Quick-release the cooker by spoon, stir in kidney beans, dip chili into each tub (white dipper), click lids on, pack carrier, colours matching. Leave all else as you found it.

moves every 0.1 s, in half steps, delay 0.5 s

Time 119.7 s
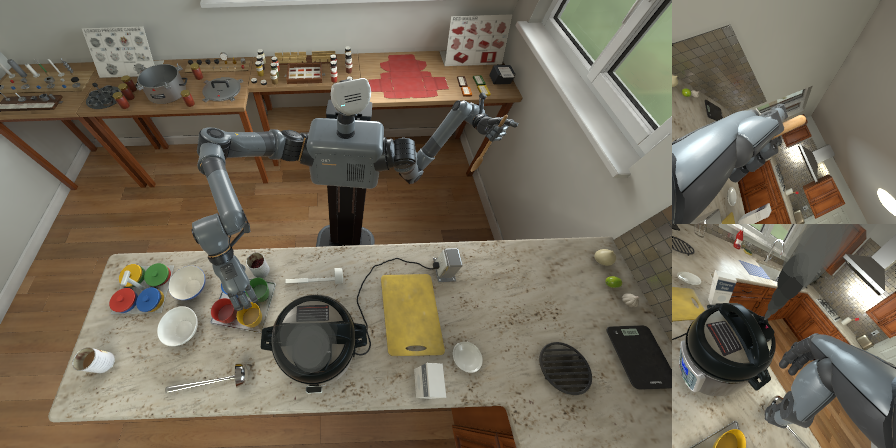C559 R435718328500600500544500410057t517510624i527584624m506584625r484584621e402679435 L646699467451465420415500552000t557401577i525454557m506456553r486458547e590782493

hold
hold
hold
hold
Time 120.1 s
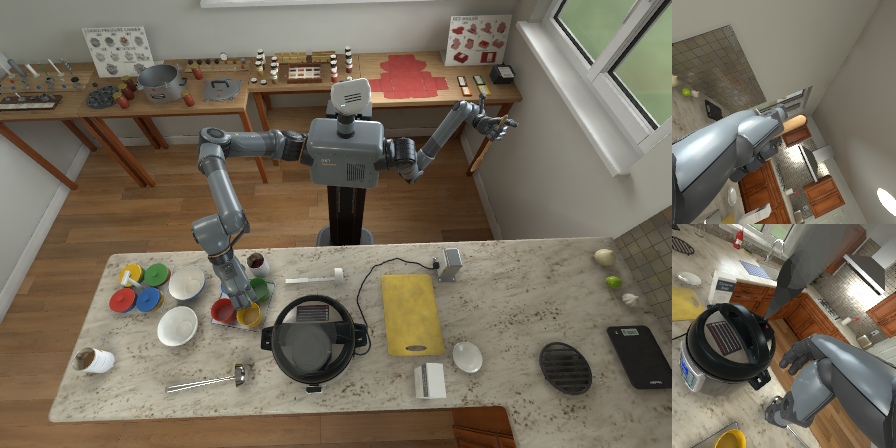C559 R435718328500600500544500410057t517510624i527584624m506584625r484584621e402679435 L646699467451465420415500552000t557401577i525454557m506456553r486458547e590782493

hold
hold
hold
hold
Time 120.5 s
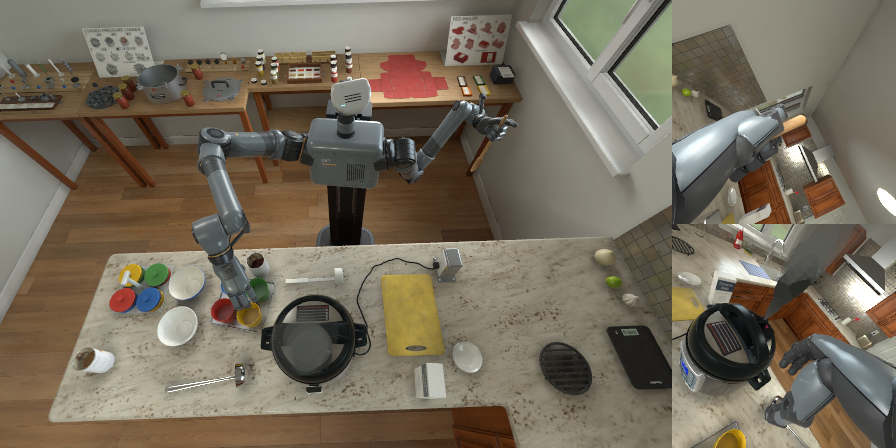C559 R435718328500600500544500410057t517510624i527584624m506584625r484584621e402679435 L646699467451465420415500552000t557401577i525454557m506456553r486458547e590782493

hold
hold
hold
hold
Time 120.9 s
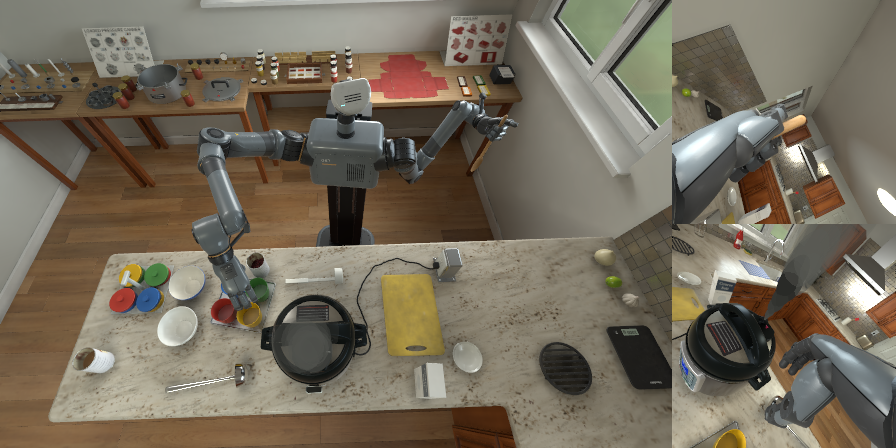C559 R435718328500600500544500410057t517510624i527584624m506584625r484584621e402679435 L646699467451465420415500552000t557401577i525454557m506456553r486458547e590782493

hold
hold
hold
hold
